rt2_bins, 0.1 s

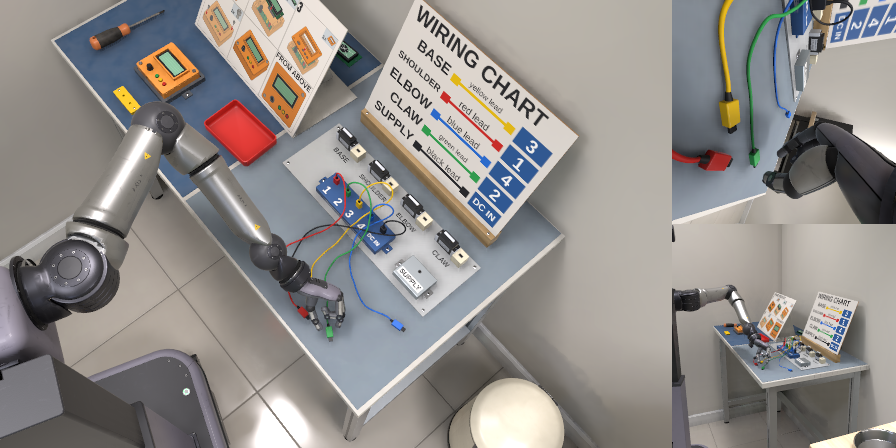R -68 -524 41, -69 16 -71, -23 -97 0, 13, tips 13 21 104, 13 58 105, 5 36 63, -8 34 55. Base. Camera -394 -377 1286, 38 -18 -91, -38 -93 2

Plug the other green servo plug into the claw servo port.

0 128 128 122 128 128 128 214 128 128 128 128 128 128 128 128 128 128 128 128 128 128 128
